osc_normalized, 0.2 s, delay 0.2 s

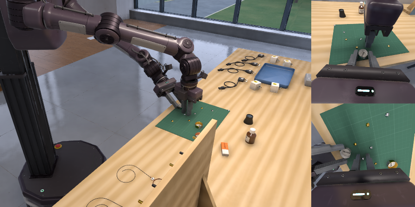R 671 -307 14, 1 1 -100, 64 -77 0, 16. L 649 -248 20, 52 -69 -50, -80 -60 0, 32. Camera 451 -1196 602, 8 85 -52, 100 -9 1

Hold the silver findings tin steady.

[0.000, 0.000, 0.000, 0.000, 0.000, 0.000, 0.85, 0.001, 0.001, 0.003, 0.000, 0.000, 0.000, 0.53]
